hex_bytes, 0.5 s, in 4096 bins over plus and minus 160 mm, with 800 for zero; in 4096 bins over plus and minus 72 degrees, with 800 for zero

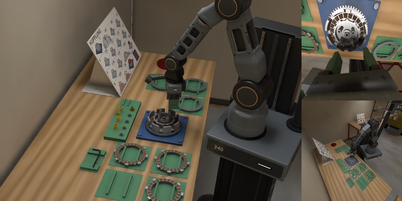R 123 959 1405, 1 100 0, -7 0 100, 58. Base. Camera 1088, 2 56 83, 100 -4 0

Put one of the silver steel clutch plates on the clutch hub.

80080080080080080060D343776976
